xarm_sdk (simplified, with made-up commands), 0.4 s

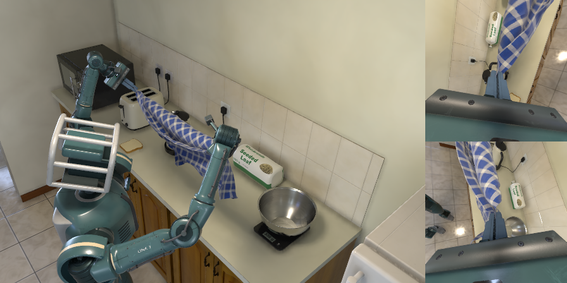R 462 114 544, -1 69 -72, 70 52 49, 2. L 116 580 548, 67 18 -72, -60 -44 -67, 2. Camera 351 -957 1321, 6 82 -57, 100 -6 2
right.set_servo_cartesian([461.7, 114.3, 544.1, 145.8, -29.4, 145.1])
right.set_gripper_position(16)
left.set_servo_cartesian([116.1, 580.0, 548.1, -137.3, -10.8, -63.7])
left.set_gripper_position(14)

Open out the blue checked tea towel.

right.set_servo_cartesian([462.7, 112.9, 543.6, 145.5, -29.6, 145.2])
right.set_gripper_position(0)
left.set_servo_cartesian([116.0, 580.1, 547.7, -137.4, -10.8, -63.8])
left.set_gripper_position(0)
